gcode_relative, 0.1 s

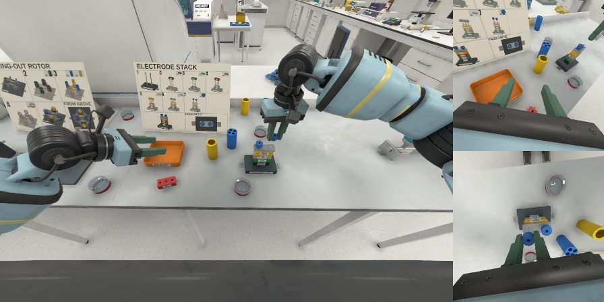R 530 -154 167, 0 0 -100, -12 99 0, 22. L 496 218 159, 57 -58 -57, -71 -70 0, 56. Base. Head 0 49. Camera 173 0 499, 66 0 -75, 0 -100 0

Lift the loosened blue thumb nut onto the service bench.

T1 G91 G1 X-14.9 Y-0.8 Z14.7 A0.0 B0.0 C0.0 S0.2
